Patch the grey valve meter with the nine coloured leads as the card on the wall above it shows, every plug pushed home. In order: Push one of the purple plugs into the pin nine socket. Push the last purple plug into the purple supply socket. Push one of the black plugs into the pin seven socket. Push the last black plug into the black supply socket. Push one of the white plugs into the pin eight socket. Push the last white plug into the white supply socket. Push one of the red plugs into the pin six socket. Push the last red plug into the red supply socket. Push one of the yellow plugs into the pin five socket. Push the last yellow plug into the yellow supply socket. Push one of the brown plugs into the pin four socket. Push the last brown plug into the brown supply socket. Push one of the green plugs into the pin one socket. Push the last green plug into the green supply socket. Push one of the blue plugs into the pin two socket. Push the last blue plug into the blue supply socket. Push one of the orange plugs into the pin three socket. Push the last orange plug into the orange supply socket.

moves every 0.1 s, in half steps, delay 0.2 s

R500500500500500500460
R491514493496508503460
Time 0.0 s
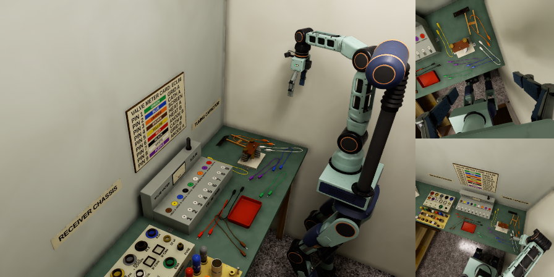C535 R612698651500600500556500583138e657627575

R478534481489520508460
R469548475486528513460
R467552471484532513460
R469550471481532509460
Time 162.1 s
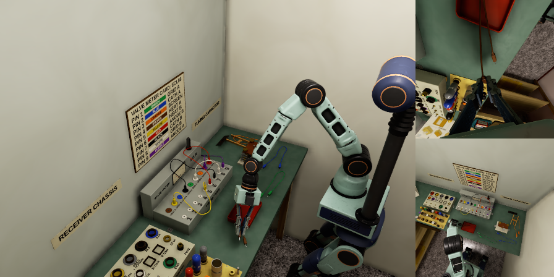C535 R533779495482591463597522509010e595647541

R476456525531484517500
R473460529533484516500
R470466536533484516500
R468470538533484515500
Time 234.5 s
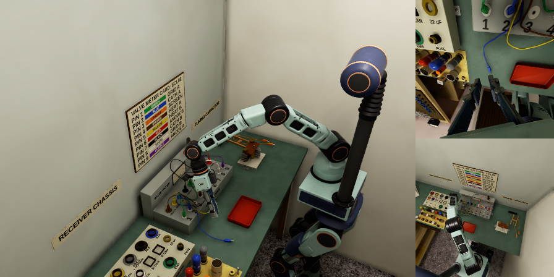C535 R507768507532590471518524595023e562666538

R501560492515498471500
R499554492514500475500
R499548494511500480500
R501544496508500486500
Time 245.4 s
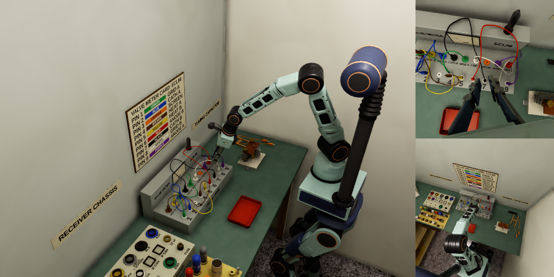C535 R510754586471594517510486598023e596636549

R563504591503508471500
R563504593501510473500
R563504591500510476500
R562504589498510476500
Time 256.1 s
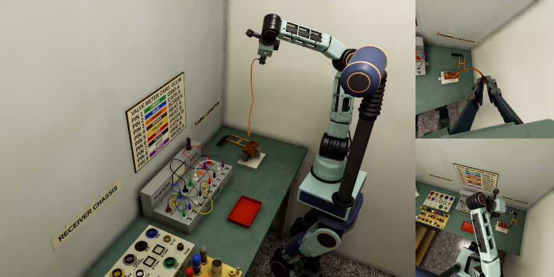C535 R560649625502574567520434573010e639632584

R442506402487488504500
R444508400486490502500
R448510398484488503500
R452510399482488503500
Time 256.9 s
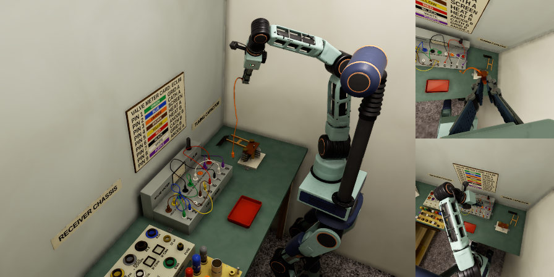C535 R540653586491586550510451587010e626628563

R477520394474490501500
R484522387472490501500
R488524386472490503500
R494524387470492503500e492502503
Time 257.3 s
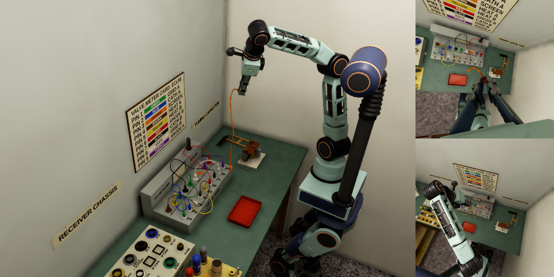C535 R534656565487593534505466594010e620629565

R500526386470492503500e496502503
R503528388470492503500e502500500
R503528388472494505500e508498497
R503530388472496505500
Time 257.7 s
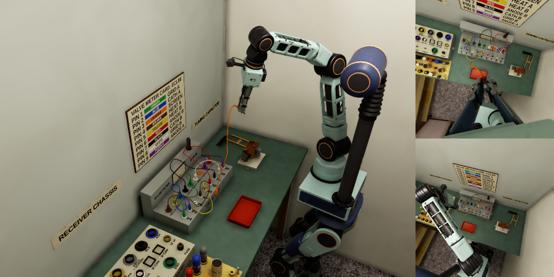C535 R533663538483598511499488599010e618629565

R504538394475496506500
R502548398475496506500
R504560406477498508500e514498510
R504574416479500510500e504504532
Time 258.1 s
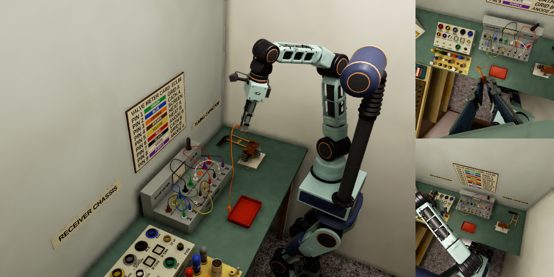C535 R534671514479598493496506600010e620628563

R505590434481500509500e498506545
R505598457484500511500e499508551
R502606477486500513500
R499610496488502514500
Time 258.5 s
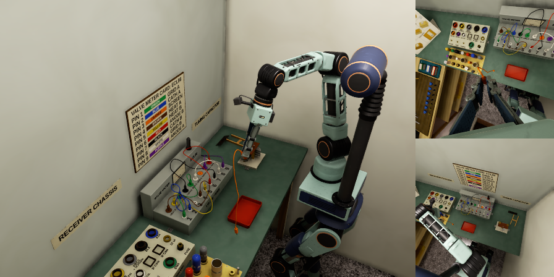C535 R535686501474595482495517598010e621629567

R488610514492504514500
R475606529495504515500
R461598541497504515500
R450590551501506516500
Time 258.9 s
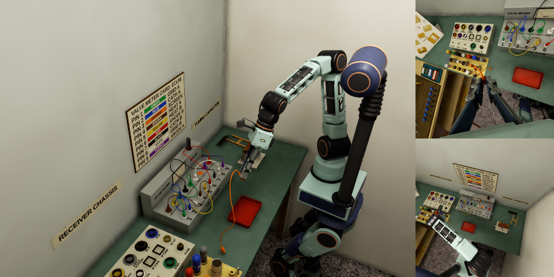C535 R532712501463590476495524597010e622630576

R441580557503508518500
R435568560505508519500
R432558565510508521500e477498461
R432550565512508520500e465504476
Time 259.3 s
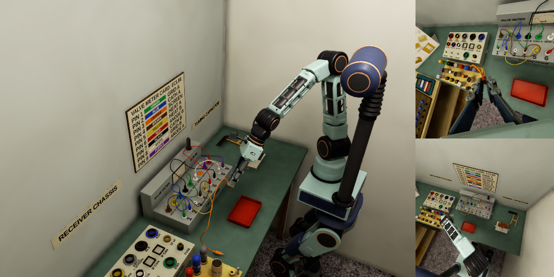C535 R522728511453585478497524597010e621629571

R434546562512508520500e459506477
R446538552511506516500e465504476
R457532542509506515500e468506477
R460528539509506515500
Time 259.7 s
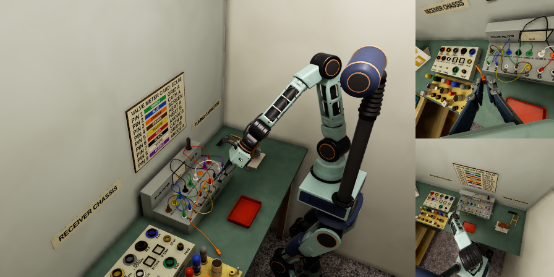C535 R507740525440579487499515599010e611631564

R459532542511506514500
R455542544513506514500e433528534
R449548547513506518500
R449554545514508520500
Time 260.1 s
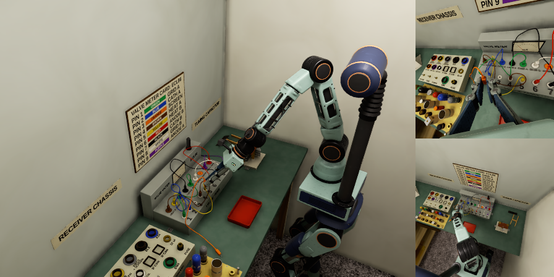C535 R500746532433574495502509600010e605633563

R456562536511506518500e409570559
R472558523508504513500e425564546
R488542512
R498526502502502502500
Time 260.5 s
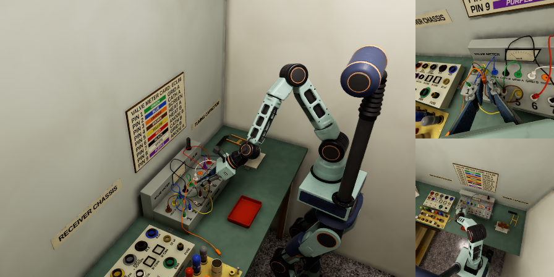C535 R490759541425566504506501600010e586644575

R500514500
hold
hold
R502500502
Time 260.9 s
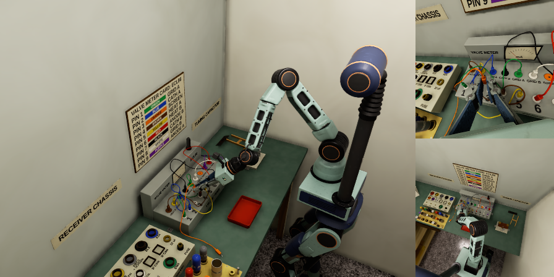C535 R489764541424564506507499600010e579650578

hold
hold
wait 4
R500514500
R500530500
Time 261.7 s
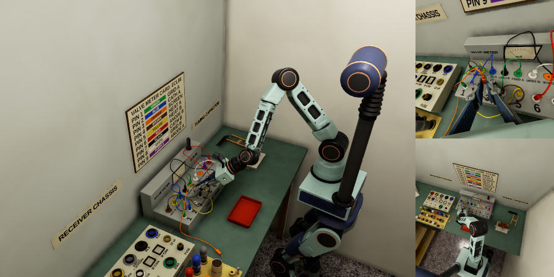C535 R489764541424564506507499600010e579650578

R498542500498500502500
R498544498
R500542500
R502536498
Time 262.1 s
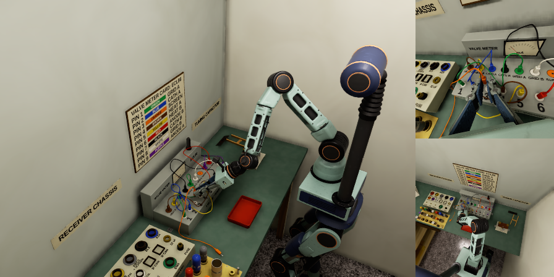C535 R489772542423564506507500600010e573657581

R502524500
R500516500
R500514500
R500512500
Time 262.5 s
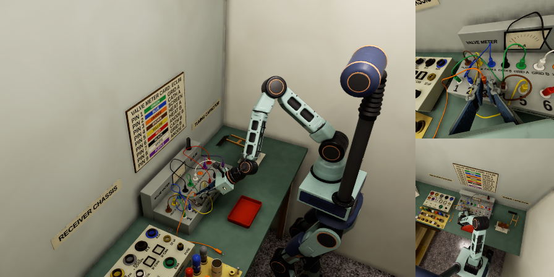C535 R489777541423564506507500600010e570662583

R500512500
R500510500
hold
hold
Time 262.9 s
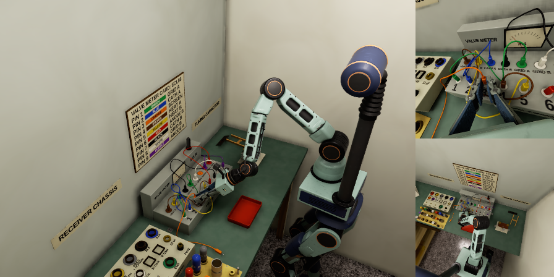C535 R489779541423563506507500600010e568665583

hold
R498512500
R498520500
R498526500
R498532500
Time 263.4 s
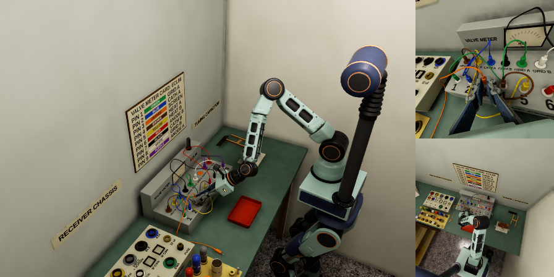C535 R489780541423563506507500600010e568665584

R498530500
R498526500
R498526500499500492500
R496526501498500490500
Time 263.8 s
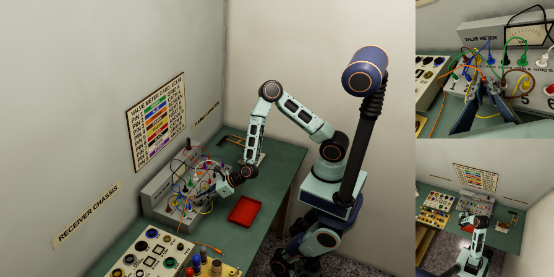C535 R489782541422562506507500600010e566668584

R496524501498500488500
R496524501498500486500
R498516500499500492500
R500508500500500498500e501496496
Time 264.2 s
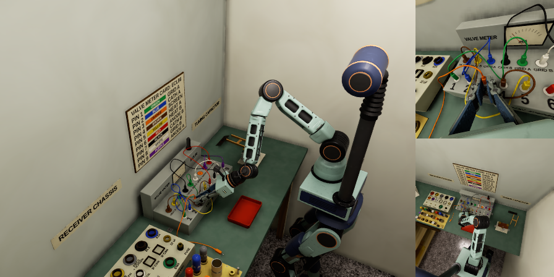C535 R489781541423563506507500600010e566667584

R500502500500500500500
R500498500
R500496500
hold
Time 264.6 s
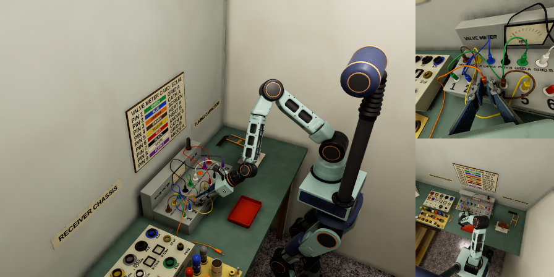C535 R489781541423564506507500600010e567665583

hold
R500496500500500502512
hold
hold
hold
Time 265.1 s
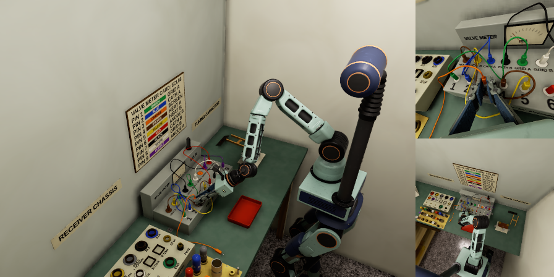C535 R489781541423564506507500600014e567665583

R510492500
R528474499
R541456493501500492500
R548448484500502480500
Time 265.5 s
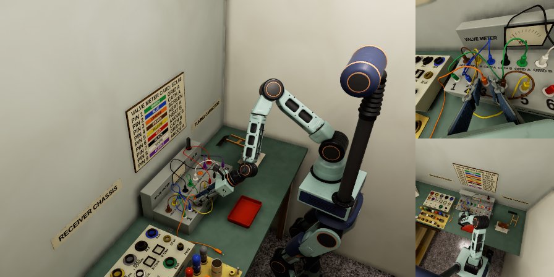C535 R490780541423564506507500600023e568664583

R546448472501506471500
R536458459501508469500
R523466447498510468500
R514474441498514466500
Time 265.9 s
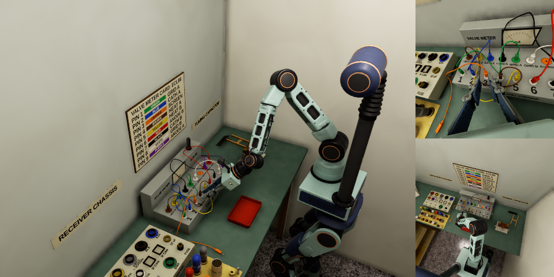C535 R500769537434574508510498600023e582646572

R507480436496514466500
R505488434494514467500
R501494439492516465500
R500498443490516467500
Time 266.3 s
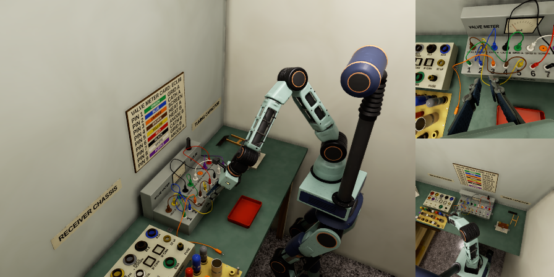C535 R502763524454588511519497598023e580646565

R497504446489516470500
R495508448489516470500
R495512450486516468500
R496518454484516468500
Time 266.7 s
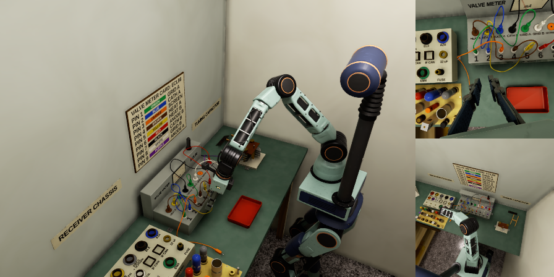C535 R502763514475596509529498596023e572654565

R495522462485514470500e451568498
R496528466485512470500
R495532470483512471500
R496536474483512471500
